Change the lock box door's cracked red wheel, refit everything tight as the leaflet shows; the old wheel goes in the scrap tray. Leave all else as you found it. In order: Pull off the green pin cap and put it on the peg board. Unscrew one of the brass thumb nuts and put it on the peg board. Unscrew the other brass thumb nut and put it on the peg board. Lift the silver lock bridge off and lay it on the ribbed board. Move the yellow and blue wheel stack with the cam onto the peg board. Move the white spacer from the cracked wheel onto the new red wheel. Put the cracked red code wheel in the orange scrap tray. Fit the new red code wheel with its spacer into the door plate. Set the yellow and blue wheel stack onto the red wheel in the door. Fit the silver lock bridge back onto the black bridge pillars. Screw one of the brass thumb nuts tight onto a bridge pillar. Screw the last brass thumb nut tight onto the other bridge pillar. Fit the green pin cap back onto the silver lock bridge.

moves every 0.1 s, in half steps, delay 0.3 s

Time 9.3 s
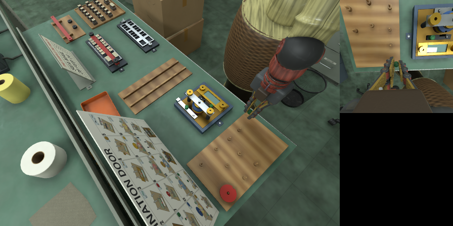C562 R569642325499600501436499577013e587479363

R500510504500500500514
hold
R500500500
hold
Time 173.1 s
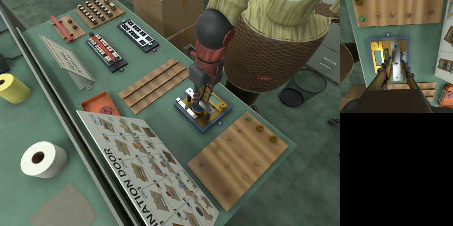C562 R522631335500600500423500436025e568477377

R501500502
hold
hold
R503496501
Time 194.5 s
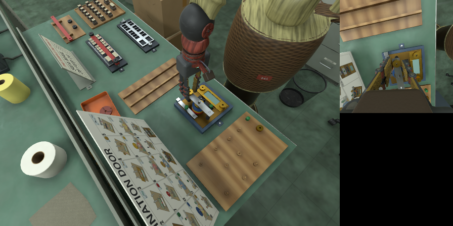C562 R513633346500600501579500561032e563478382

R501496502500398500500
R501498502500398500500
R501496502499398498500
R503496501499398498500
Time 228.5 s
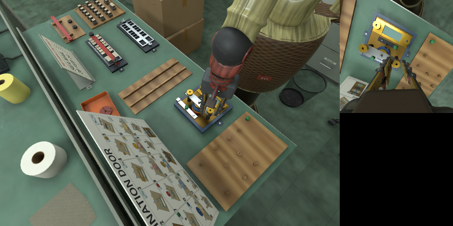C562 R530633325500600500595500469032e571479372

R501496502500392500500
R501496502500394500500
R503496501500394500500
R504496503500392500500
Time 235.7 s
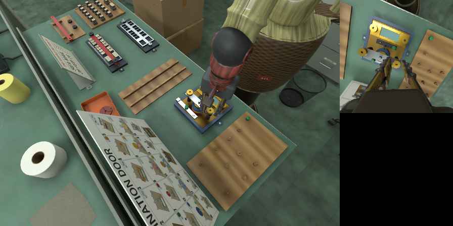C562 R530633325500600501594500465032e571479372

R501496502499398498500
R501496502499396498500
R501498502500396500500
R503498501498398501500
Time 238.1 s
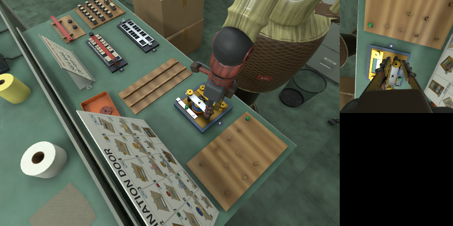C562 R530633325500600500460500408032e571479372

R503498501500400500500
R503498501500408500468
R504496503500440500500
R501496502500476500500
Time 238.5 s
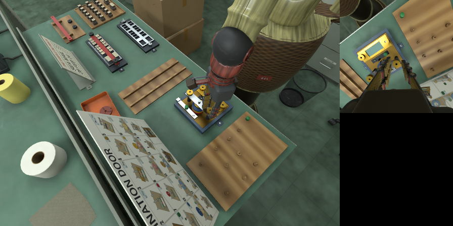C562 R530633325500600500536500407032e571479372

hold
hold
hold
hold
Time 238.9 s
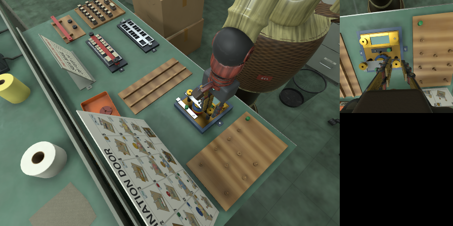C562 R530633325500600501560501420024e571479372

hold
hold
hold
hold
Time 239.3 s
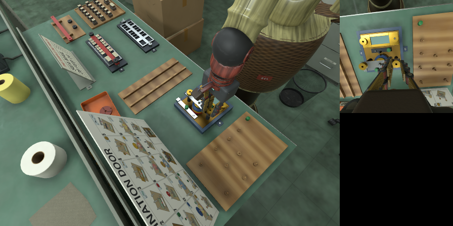C562 R530633325500600501559501420023e571479372

hold
R502498504500544500500
R502498504500586500500
R502498504500602500500
R502498504500602500500
R501498502500602500500
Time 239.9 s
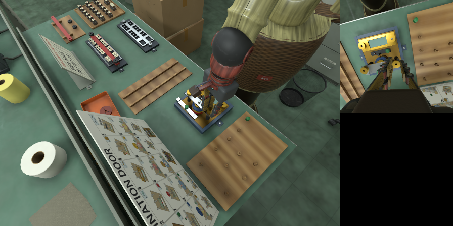C562 R530633325500600500540500408023e571479372

R501498502500604500500
R501498502501604502500
R501498502501602502500
R501498502500602500500
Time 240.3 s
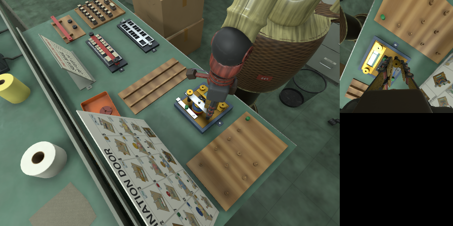C562 R530633325500600500465500406023e571479372

R501498502500604500500
R501498502500604500500
R501498502501602502500
R501498502501602502500
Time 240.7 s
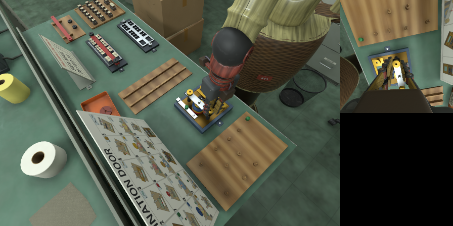C562 R530633325500600500409500458023e571479372

R501498502498604501500
R501498502498604501500
R501498502501602502500
R501498502501602502500
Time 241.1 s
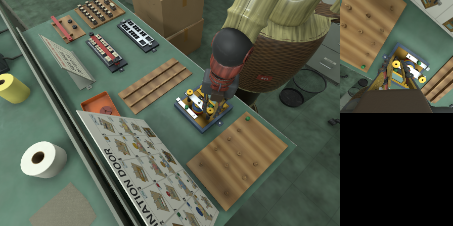C562 R530633325500600501406500534022e571479372

R501498502501604502500
R501498502500604500500
R501498502500602500500
R501498502501602502500
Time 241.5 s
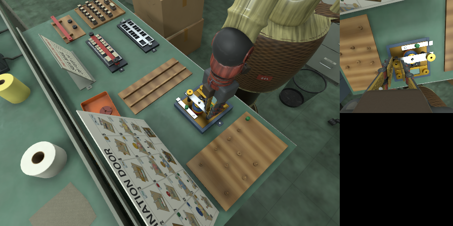C562 R530633325500600501457499590022e571479372

R501498502501604502500
R501498502501604502500
R501498502500604500500
R499498503500602500500
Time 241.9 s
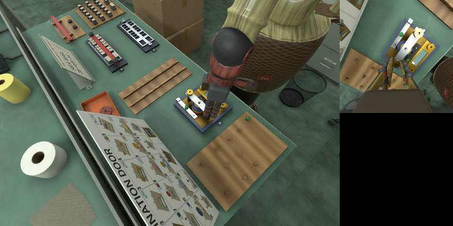C562 R530633325500600501542500591022e571479372

R499498503500602500500
R499498503501604502500
R501498502501604502500
R499498503500602500500
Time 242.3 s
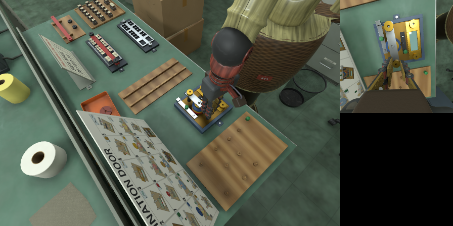C562 R530633325500600500594500535022e571479372

R499498503500596500510
R499498503501560502500
hold
R501496502500502500500
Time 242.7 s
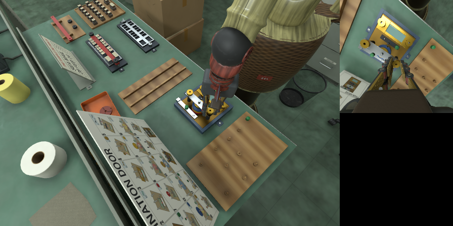C562 R530633325500600500592500460022e571479372

hold
hold
R501496502500492500500
R501498502500456500500
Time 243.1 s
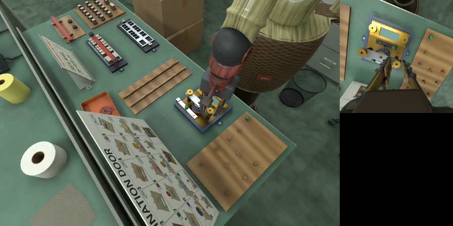C562 R530633325500600500588500452033e571479372

R503498501500418500500
R503496501500400500500
R503496501500398500500
R502496504498398501500
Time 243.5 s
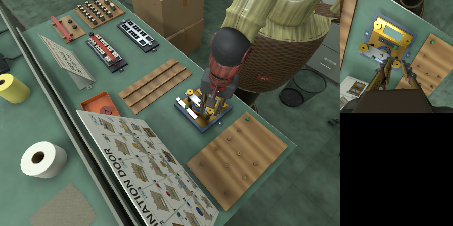C562 R530633325500600500596500473033e571479372

R502498504500398500500
R501496502500398500500
R503496501500396500500
R503496501500396500500
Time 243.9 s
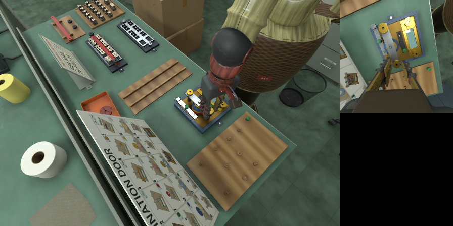C562 R530633325500600501583500556033e571479372

R503498501499398498500
R501498502499398498500
R502496504500396500500
R502496504500396500500
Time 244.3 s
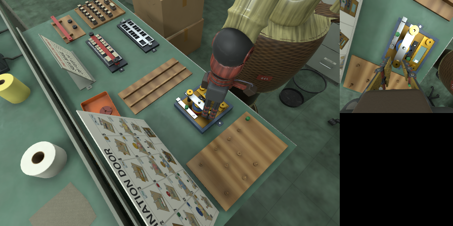C562 R530633325500600500519500598033e571479372

R503496501500398500500
R503498501500398500500
R503498501500398500500
R501496502500398500500
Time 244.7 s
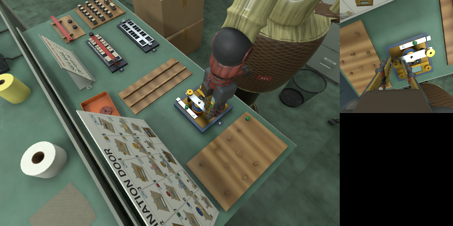C562 R530633325500600501453499588033e571479372

R501496502500396500500
R501496502500396500500
R503498501500398500500
R503496501500398500500
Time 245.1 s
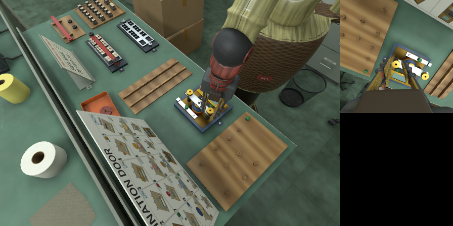C562 R530633325500600501402499520033e571479372

R504496503500396500500
R502496504499396498500
R501498502499398498500
R501498502498398501500
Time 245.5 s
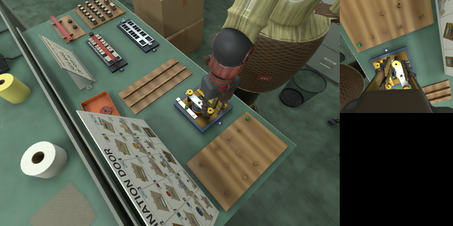C562 R530633325499600501411500454033e571479372

R503498501498398501500
R503496501500398500500
R503496501500396500500
R503496501500398500500
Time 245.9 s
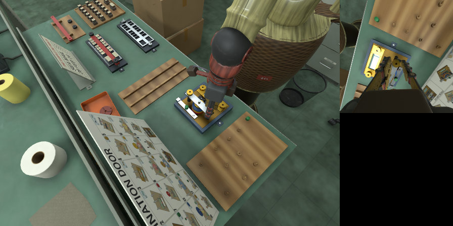C562 R530634325500600500478500402033e571479372

R502496504500408500468
R501496502500442500500
R503496501500476500500
R503498501
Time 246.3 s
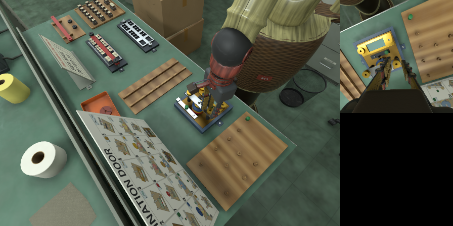C562 R530633325500600500551500414033e571479372

hold
hold
hold
hold
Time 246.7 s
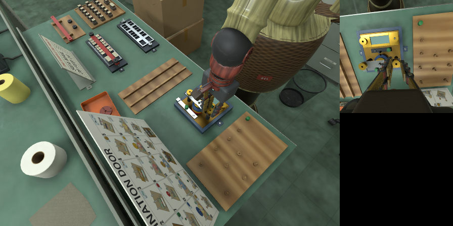C562 R530633325500600500560500420023e571479372

R502498504500544500500
R502498504500588500500
R502498504500602500500
R502498504500602500500
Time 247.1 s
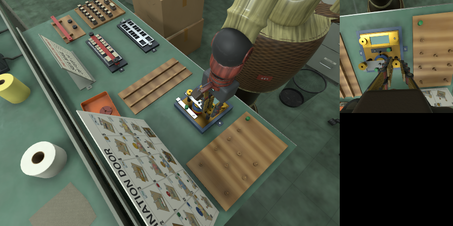C562 R530633325500600500549500413022e571479372

R502498504501602502500
R502498504501604502500
R502498504500604500500
R504498503500604500500
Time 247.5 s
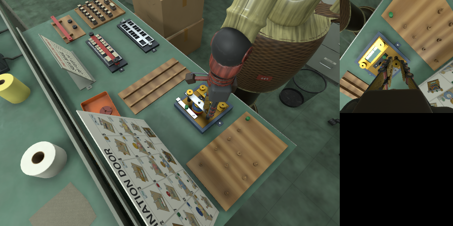C562 R530633325500600500483500401022e571479372

R503498501500602500500
R503498501500602500500
R503498501500604500500
R503498501500604500500
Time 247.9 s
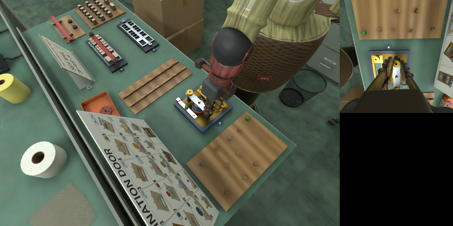C562 R530633325500600500413500450022e571479372

R503498501500604500500
R503498501500602500500
R500498500501602502500
R500498500501604502500
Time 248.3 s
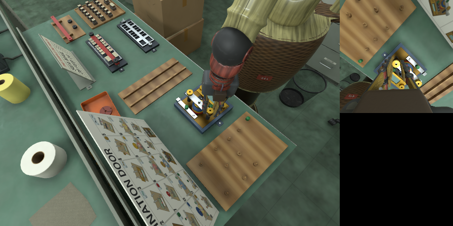C562 R530633325500600500403500526022e571479372

R500498500501604502500
R500498500500602500500
R500498500501602502500
R500498500501604502500
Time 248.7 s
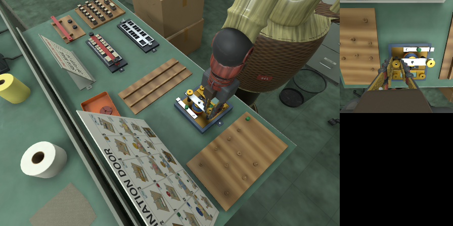C562 R530633325500600501449499586022e571479372

R500498500499604503500
R498498501499604503500
R498498501501602502500
R498496501500602500500
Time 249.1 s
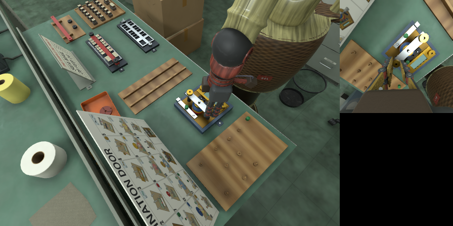C562 R530633325500600501525499597022e571479372

R499496503500604500500
R499498503501604502500
R499498503501604502500
R499498503501602502500
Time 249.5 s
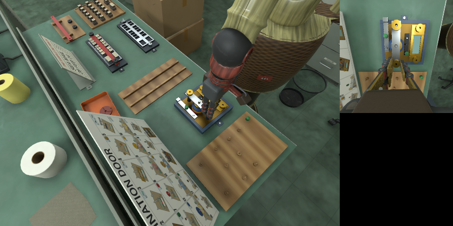C562 R530634325500600501580499560022e571480372

R499498503501602502500
R499496503501596502510
R500496504501560502500
R500496504501522502500
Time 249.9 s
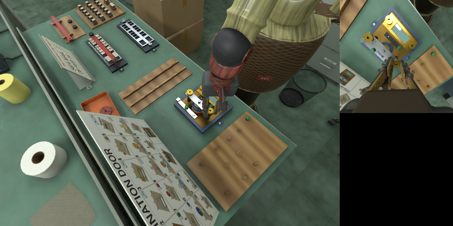C562 R530634325500600500599500486022e571480372

hold
hold
hold
R502498499500492500500
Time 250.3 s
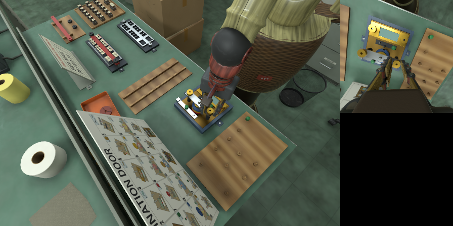C562 R530634325500600500587500451032e571479372

R503498501500456500500
R503496501500418500500
R501496502500400500500
R501496502500398500500
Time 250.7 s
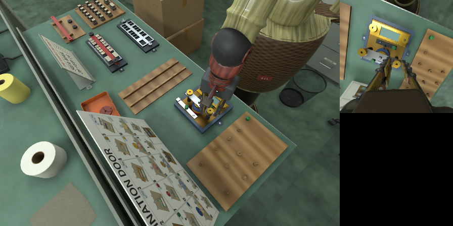C562 R530634325500600500593500464032e571480372

R502498504500398500500
R504496503499396498500
R503496501499396498500
R501496502500398500500
